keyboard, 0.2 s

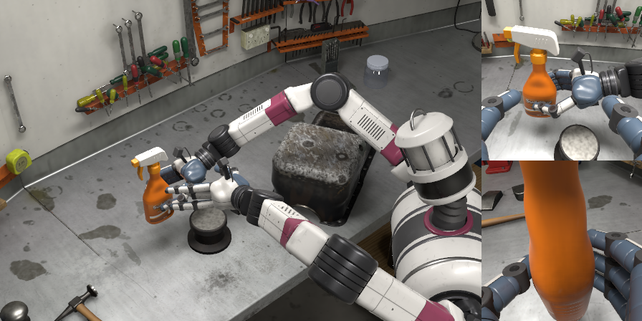R -244 1270 1377, -75 40 -53, -58 0 82, 44, tips 0 -31 145, 23 30 146, 0 31 147, -23 32 146. L -115 1120 1287, -62 26 74, 77 0 64, 79, tips 0 49 145, 23 -103 129, 0 -48 147, -23 -102 129. Camera 1434, -1 64 77, 100 2 0

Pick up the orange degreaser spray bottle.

R> d41 r8 x15
